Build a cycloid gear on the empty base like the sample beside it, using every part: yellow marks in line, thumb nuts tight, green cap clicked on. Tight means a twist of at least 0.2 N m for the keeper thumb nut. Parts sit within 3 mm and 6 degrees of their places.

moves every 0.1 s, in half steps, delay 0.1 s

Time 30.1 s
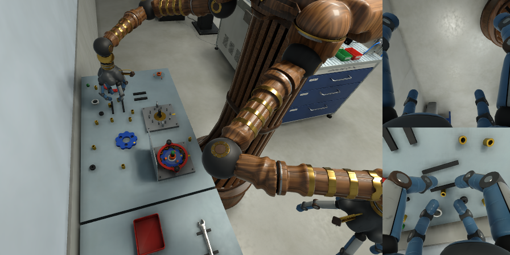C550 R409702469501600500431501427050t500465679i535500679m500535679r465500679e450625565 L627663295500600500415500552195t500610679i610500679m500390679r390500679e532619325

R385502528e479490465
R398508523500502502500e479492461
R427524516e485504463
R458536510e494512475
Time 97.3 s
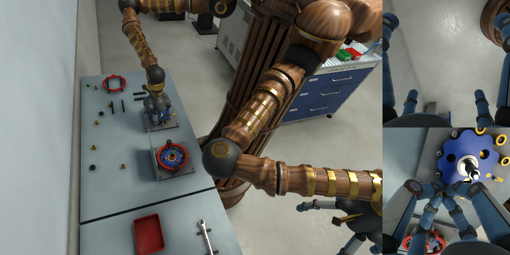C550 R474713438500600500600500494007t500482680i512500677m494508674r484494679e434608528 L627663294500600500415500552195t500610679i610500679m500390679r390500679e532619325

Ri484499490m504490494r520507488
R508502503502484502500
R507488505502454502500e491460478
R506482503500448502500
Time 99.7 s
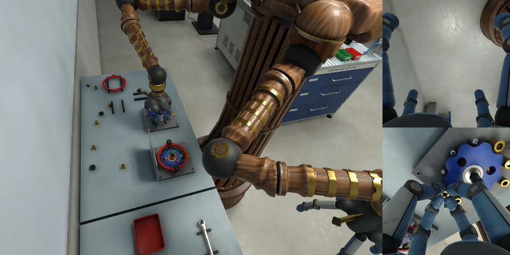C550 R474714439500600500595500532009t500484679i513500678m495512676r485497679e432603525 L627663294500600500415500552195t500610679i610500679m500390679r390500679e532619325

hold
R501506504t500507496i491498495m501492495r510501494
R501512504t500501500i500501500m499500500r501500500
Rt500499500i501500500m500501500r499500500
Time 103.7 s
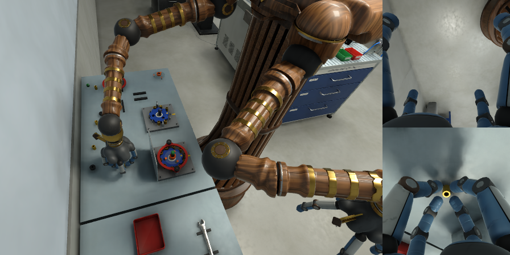C550 R440721372500600500595500532026t500477679i522500679m500522679r477500679e442612470 L627663294500600500415500552195t500610679i610500679m500390679r390500679e532618325

hold
Rt500503500i498500500m500498500r502500500
Rt500505500i496500500m500496500r504500500
Rt500505500i496500500m500495500r504500500
Rt500505500i495500500m500495500r505500500
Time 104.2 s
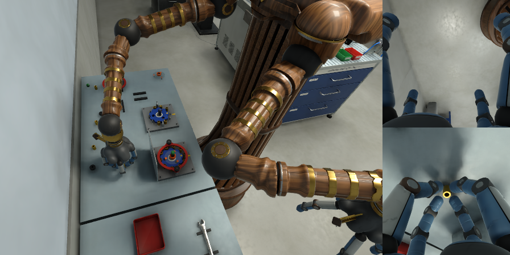C550 R440721371500600500595500532022t500480679i521500679m500521679r479500679e442612470 L627663294500600500415500552195t500610679i610500679m500390679r390500679e532618325

Rt500505500i495500500m500495500r505500500
R502498502500502500500t500505500i495500500m500495500r505500500
Rt500501500i495500500m500499500r505500500
Rt500504498i496500498m500495497r504500498
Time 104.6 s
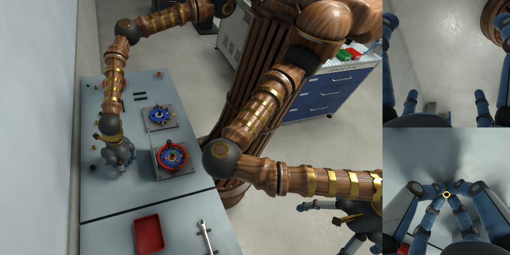C550 R440721371500600500595500532012t500485680i516500679m500517680r484500679e442612470 L627663294500600500415500552195t500610679i610500679m500390679r390500679e532618325

R501496504t500509495i489500494m500488493r510500494
R501482504t500513492i483500489m500481489r517500489
R501462506t500514492i481499488m501480488r519500488
R504440513r518500489e490468511
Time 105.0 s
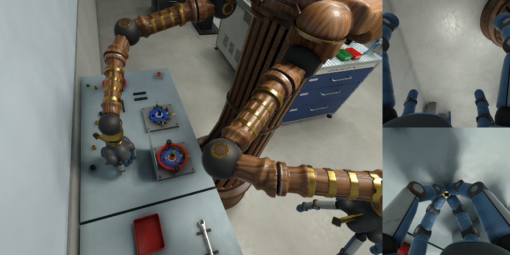C550 R440719372500600500595500531010t500486679i515501679m499516679r485500679e442612470 L627663294500600500415500552195t500610679i610500679m500390679r390500679e532618325

R509424524e484456524
R517418551e475448547
R527426577e472452569
R534446598e472462583
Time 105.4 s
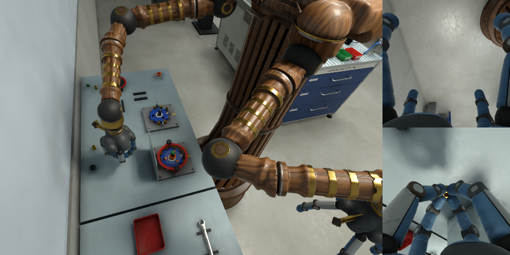C550 R442704377499600500595501531009t500487679i514501678m499515679r485500678e438602478 L627663294500600500415500552195t500610679i610500679m500390679r390500679e532618325

R539466609e477472588
R540486615e481484590
R540492613e487484587
R544504616e491492590
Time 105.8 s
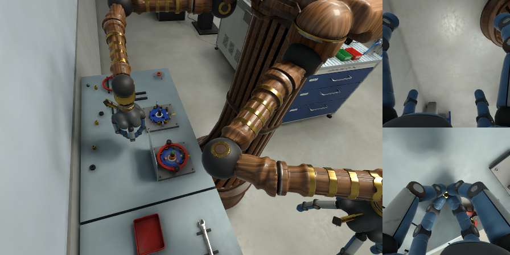C550 R450696399498600499595502531009t500487679i514501678m499515679r485500678e432594498 L627663294500600500415500552195t500610679i610500679m500390679r390500679e532618324

R542500615502498498500e495488590
R542512617e499500589 Le495506505
R538520611e504506581
R535536596e504514569
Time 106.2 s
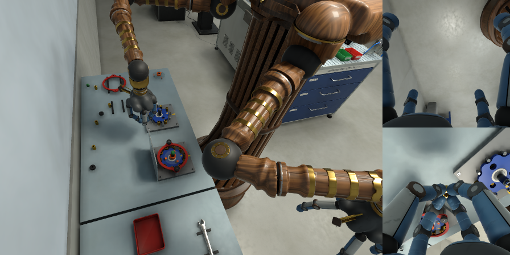C550 R459697424499600499595501532009t500487679i514501678m499515679r485500678e431591519 L627663294500600500415500552195t500610679i610500679m500390679r390500679e532619324

R529548577e507526551
R517552547e504530529
R507544521i482498489r518501489
R505530509
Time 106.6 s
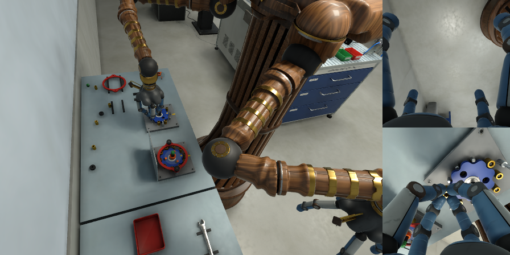C550 R465706440499600499595501532009t500487679i514501678m499515679r485500678e433596531 L627663295500600500415500552195t500610679i610500679m500390679r390500679e532618325

hold
hold
hold
hold
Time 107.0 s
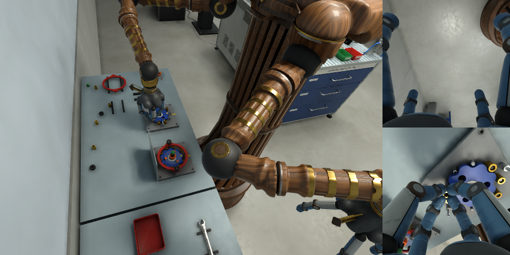C550 R465710441500600500595500532009t500487679i514501678m499515679r485500678e433598531 L627663294500600500415500552195t500610679i610500679m500390679r390500679e532619325

R500508502
R498516502498498500500
R500512500498490500500
R502506500500480500500
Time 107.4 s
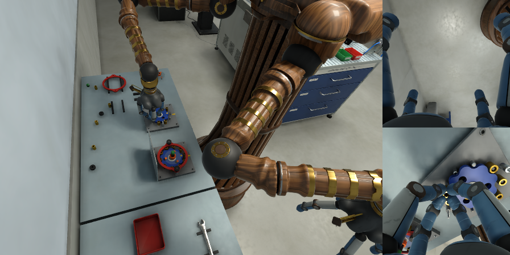C550 R465712441500600500594500533009t500487679i514501678m499515679r485500678e433600531 L627663294500600500415500552195t500610679i610500679m500390679r390500679e532619325

R502504502500470500500
R500506502500466500500
R500504502500478500500
R502500502500492500500
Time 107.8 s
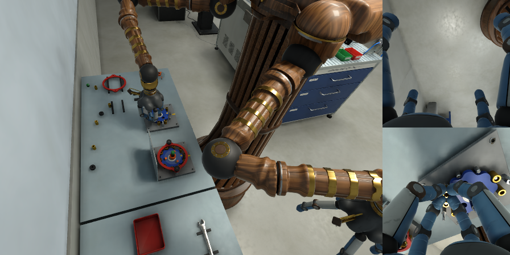C550 R465714441500600500585500553009t500487679i514501678m500515679r485500678e432598529 L627663294500600500415500552195t500610679i610500679m500390679r390500679e532619325

hold
hold
R500504502t500510495i486499492m502486492r514501492
R500510502t500503498i495500497m501495497r505501497
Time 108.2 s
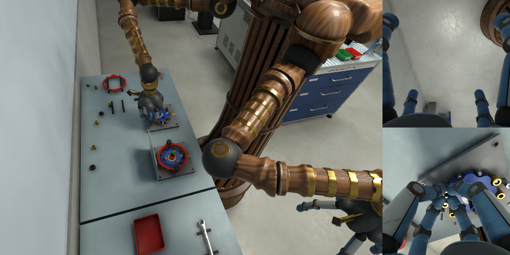C550 R465714441500600500584500554009t500487679i514501678m500515679r485500678e432598529 L627663294500600500415500552195t500610679i610500679m500390679r390500679e532619325

R501508504t500499500i501500500m500501500r499500500
Rt500499500i501500500m500501500r499500500
R502498502500502500500t500498500i501500500m500501500r498500500
Rt500498499i502500499m500502499r498500499
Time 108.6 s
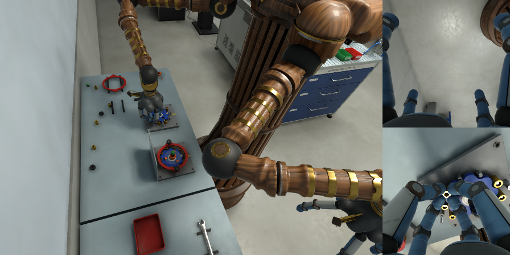C550 R465715441500600500584500554013t500485679i516501679m500517679r484500679e432599529 L627663294500600500415500552195t500610679i610500679m500390679r390500679e532619325

R502496502t500494499i505500499m500505499r494500499
R500492502t500494500i506499500m500506500r494500500
R498476502m500504501r496500501
R488460502500504500500
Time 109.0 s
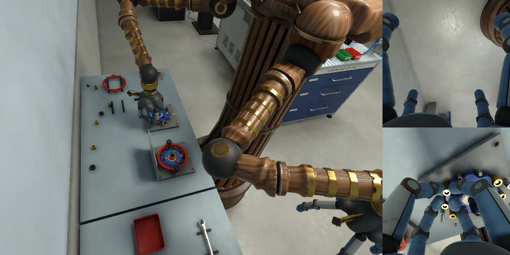C550 R465715441500600500584500554022t500479678i520501678m500521678r479500678e432599529 L627663294500600500415500552195t500610679i610500679m500390679r390500679e532619325

R452460499500514500500t500499500e500466512
R416472496500526500500e501472518
R388482492498538500500
R376490492498546500500
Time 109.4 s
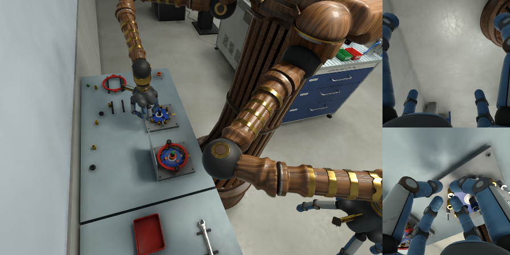C550 R455707440500600500590500544026t500477679i522500679m500523679r477500679e433592532 L627663294500600500415500552195t500610679i610500679m500390679r390500679e532619324

R374496492500552500500e501514504
R374498492500554502500e497510490
R374498492500552502500e497514479
R374500492500548502500e497522477
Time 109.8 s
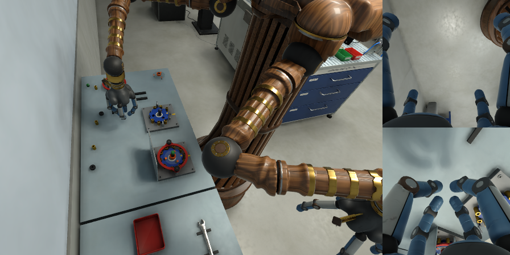C550 R427706438501600500600499508026t500477679i522500679m500523679r477500679e433593534 L627663294500600500415500552195t500610679i610500679m500390679r390500679e532618325

R378496490500540502500e496514469
R392500492500530502500e496516461
R410498493499516504500
R436498497
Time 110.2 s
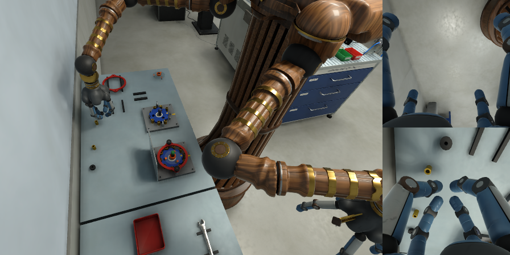C550 R400706436501600500597499477026t500477679i522500679m500523679r477500679e432597528 L627663295500600500415500552195t500610679i610500679m500390679r390500679e532618325

R468500499
hold
hold
hold
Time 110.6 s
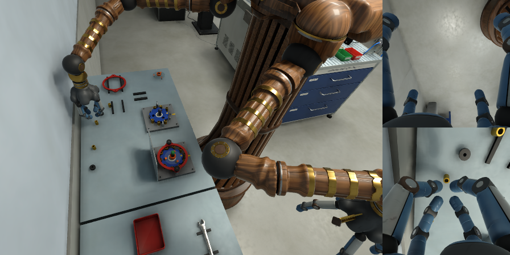C550 R391706435500600500597500475026t500477679i523500679m500523679r477500679e432599525 L627663295500600500415500552195t500610679i610500679m500390679r390500679e532618325

R502520502
R502542502
R502554502500498500500e501534480
R502550502e501530480
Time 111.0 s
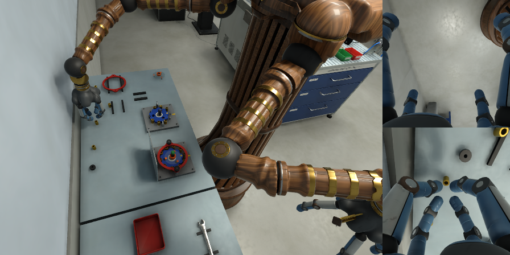C550 R391710436500600500597500475026t500477679i522500679m500523679r477500679e432602524 L627663295500600500415500552195t500610679i610500679m500390679r390500679e532618325

R502540502e504528488
R502528502e502522486
R504516503
hold
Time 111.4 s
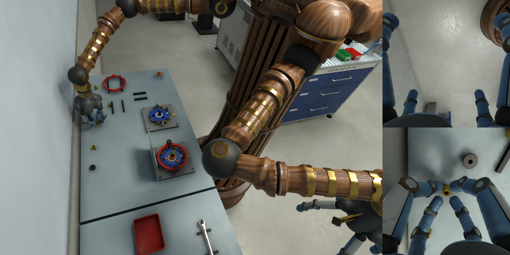C550 R391720435500600500597500476026t500477679i523500679m500523679r477500679e433607522 L627663294500600500415500552195t500610679i610500679m500390679r390500679e532618324

hold
hold
Rt500505500i495500500m500494500r505500500
hold
R500498500500502500500t500505500i495500500m500494500r505500500
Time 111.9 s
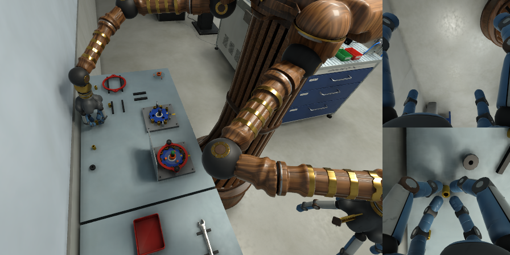C550 R391721436500600500597500476024t500478679i522500679m500522679r478500679e433607522 L627663295500600500415500552195t500610679i610500679m500390679r390500679e532618324

Rt500505500i495500500m500494500r506500500
R502498502t500505500i495500500m500494499r505500500
Rt500503500i494500500m500498499r506500500
Rt500503498i495500497m500493496r506500497
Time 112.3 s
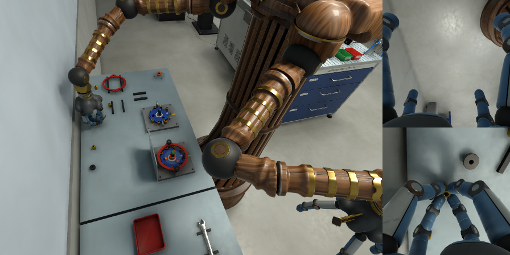C550 R391721435500600500597500475012t500484680i516500680m500516680r484500680e433607522 L627663294500600500415500552195t500610679i610500679m500390679r390500679e532618324

R502496502500502500500t500508495i488500492m500486492r513500492
R504480503t500513492i481500487m500479488r519500487
R510460503t500513492i481501488m500480488
R537444509
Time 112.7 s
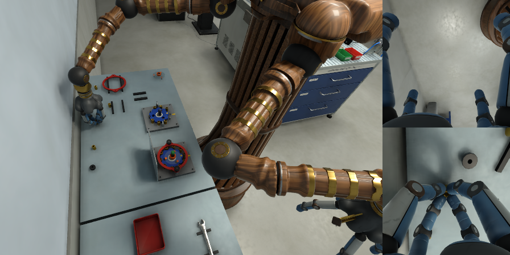C550 R391719436500600500597500474009t500485679i515499679m500514679r486500679e433606522 L627663294500600500415500552195t500610679i610500679m500390679r390500679e532618324

R568442516r518499489e500458538
R598454522500498500500m499481488e502456543
R620472526e504468541
R629488527e506486539
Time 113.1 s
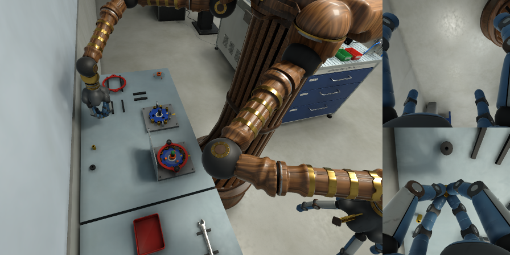C550 R405708438499600500597501475009t500486678i515499678m500514679r486501679e433597531 L627663295500600500415500552195t500610679i610500679m500390679r390500679e532618324

R629496527e506490531
R633502528e505500523
R631504527500498498500e504502517
R624504526e503508508
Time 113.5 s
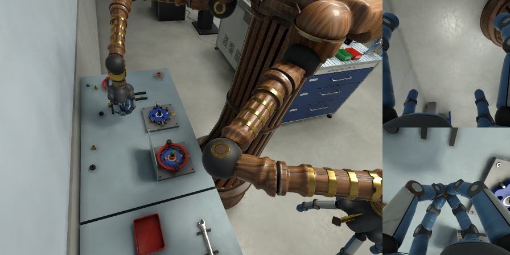C550 R433706444499600500597501475009t500486678i515499678m500514679r486500679e434594539 L627663295500600500415500552195t500610679i610500679m500390679r390500679e532619325

R612508524e501516504
R584516518e500522500
R555522512e499522494
R527516508
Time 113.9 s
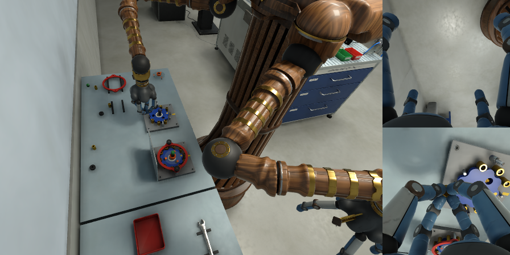C550 R456708448498600499597501476009t500486678i515499678m500514679r486500679e435596541 L627663295500600500415500552195t500610679i610500679m500390679r390500679e532619325

R510504503
R502498502500500498500
hold
R500500502i481502489m498482489r518498489
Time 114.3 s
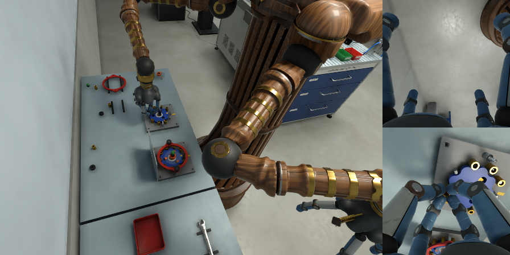C550 R460710449500600500597500476009t500486678i515499678m500514679r486500679e435598541 L627663294500600500415500552195t500610679i610500679m500390679r390500679e532619325

R502508502
R502516502500498500500
R500512502500490500500
R500506502500480500500
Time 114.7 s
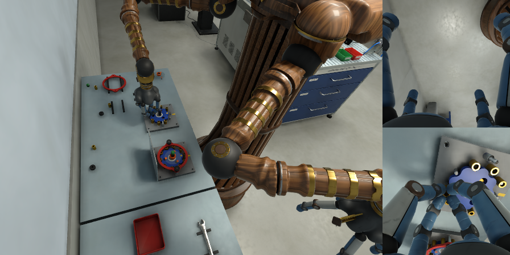C550 R460712449500600500597500476009t500486678i515500678m500514679r486500679e435599540 L627663295500600500415500552195t500610679i610500679m500390679r390500679e532619325

R500504502500470500500
R500506502500466500500
R500504502500478500500
R500502502500492500500
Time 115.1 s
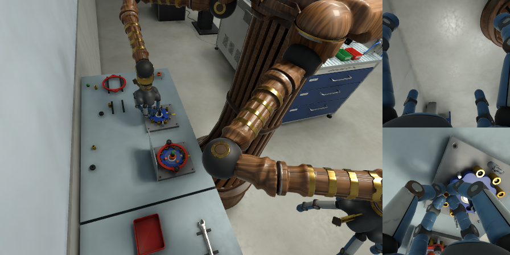C550 R460714449500600500600500496009t500486678i515500678m500514679r486500679e434597539 L627663294500600500415500552195t500610679i610500679m500390679r390500679e532619325

hold
hold
R502506502t500506497i490501495m500491496r509499495
R504512503t500501500i499500500m500499500r501500500
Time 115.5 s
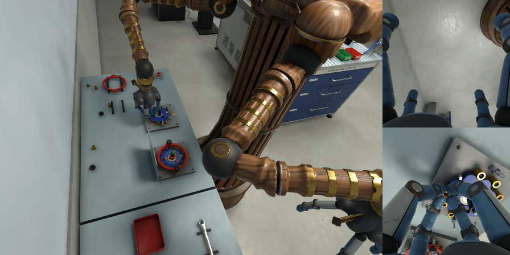C550 R460714449500600500600500500009t500486678i515500678m500514679r486500679e434597538 L627663294500600500415500552195t500610679i610500679m500390679r390500679e532619325

Rt500499500i501500500m500501500r499500500
R503508505500502500500t500499499i502500500m500502500r499500500
Rt500499499i502500499m500502499r498501499
R502498502t500498499i503500499m500503499r498501499
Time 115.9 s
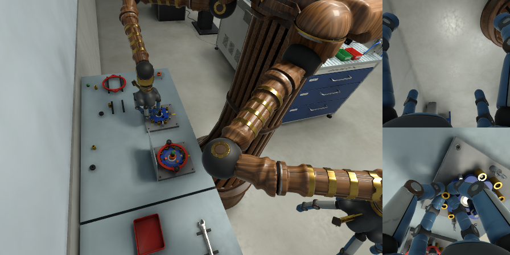C550 R460715449500600500600500500013t500483679i516500679m499516679r484499679e434598538 L627663294500600500415500552195t500610679i610500679m500390679r390500679e532619325

Rt500494500i506500500m500507500r493501499
R502492502r494500500
R502476502
R495462503e499470506
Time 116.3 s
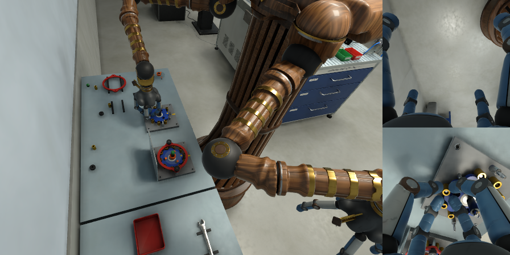C550 R460715449500600500600500499024t500478679i521500678m499521678r479500678e434598538 L627663295500600500415500552195t500610679i610500679m500390679r390500679e532619325

R470462514500504500500e503466521
R438470523500506500500e507468533
R413480532500508500500e510472540
R398490538498512500500e514482544
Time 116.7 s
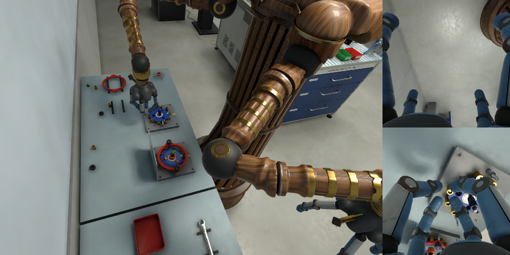C550 R453707451500600500600500497027t500477679i523500679m499523679r477500679e435591543 L627663294500600500415500552195t500610679i610500679m500390679r390500679e532619325

R391496539498514500500e513492538
R391498539500516500500e510496530
R391496539500516502500
R393500539500514502500
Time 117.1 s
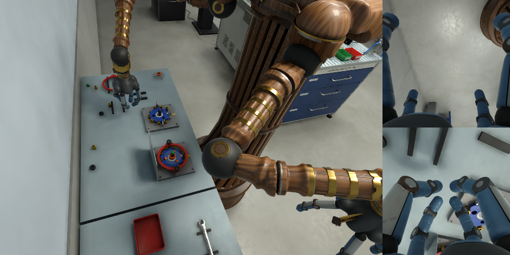C550 R430706459501600500599499487027t500477679i523500679m499523679r477500679e438588552 L627663295500600500415500552195t500610679i610500679m500390679r390500679e532618325

R402500536500512502500
R410498533500510502500e500508500
R428498526500508502500e499504496
R449498519
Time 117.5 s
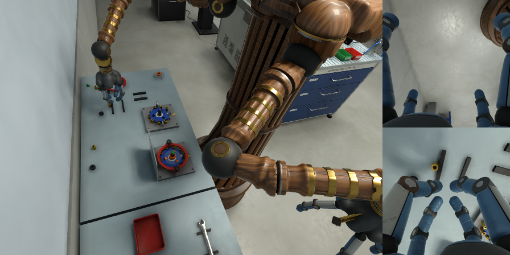C550 R407706467501600500597499477027t500477679i523500679m499523679r477500679e439589556 L627663295500600500415500552195t500610679i610500679m500390679r390500679e532618325

R474498510502502502500
R493498505
hold
hold
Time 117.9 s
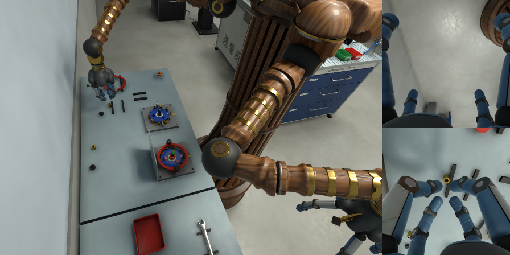C550 R400706470500600500597500475027t500477679i523500679m499523679r477500679e439590555 L627663295500600500415500552195t500610679i610500679m500390679r390500679e532618325

hold
hold
R502520500
R502542500
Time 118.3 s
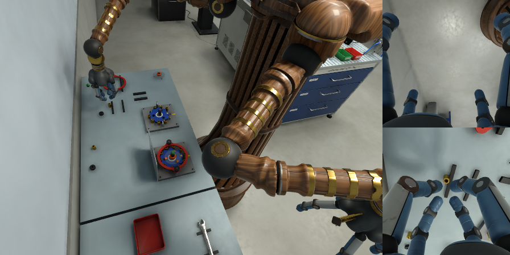C550 R400706470500600500597500475027t500477679i523500679m499523679r477500679e439589555 L627663295500600500415500552195t500610679i610500679m500390679r390500679e532618325

R502552500e494536483
R502550500e496534485
R502540500498498500500e497528490
R502530502
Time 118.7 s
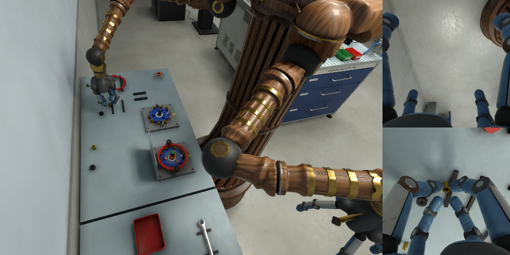C550 R400718469501600500597500475027t500477679i523500679m499523679r477500679e439596553 L627663295500600500415500552195t500610679i610500679m500390679r390500679e532618325

R502514502500500502500
hold
hold
hold
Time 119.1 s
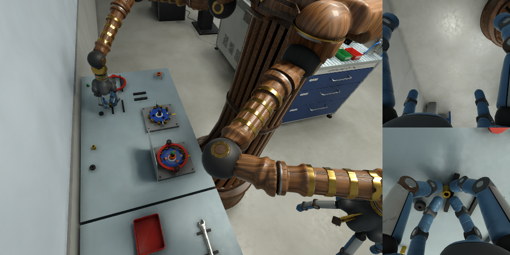C550 R400721470500600500597500476027t500477679i523500679m499523679r477500679e438599553 L627663295500600500415500552195t500610679i610500679m500390679r390500679e532619324

hold
Rt500505500i496500500m501495500r504500500
hold
R502498500500502500500t500505500i495500500m500495500r505500500
Rt500505500i495500500m500495500r505500500
Rt500505500i495500500m500495500r505500500
